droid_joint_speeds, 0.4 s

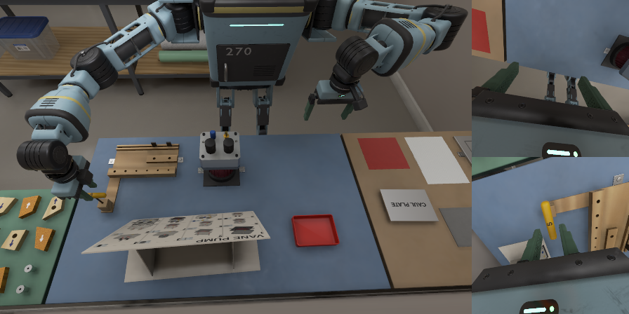R joints 94 51 -70 52 77 -92 -91, 571 -531 966, 0 0 -100, -100 1 0, 32. L joints 125 48 -96 119 -76 91 -110, 403 202 1088, 0 0 -100, 0 -100 0, 110. Torso joints 473. Base. Camera 880 -115 1643, -52 5 -85, 6 100 2

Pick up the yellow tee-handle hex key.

[-0.18, -0.09, 0.02, -0.23, -0.02, 0.22, -0.14, 0.70, 0.00, 0.00, 0.00, 0.00, 0.00, 0.00, 0.00, 0.00, 0.000, 0.000, 0.000, 0.000]
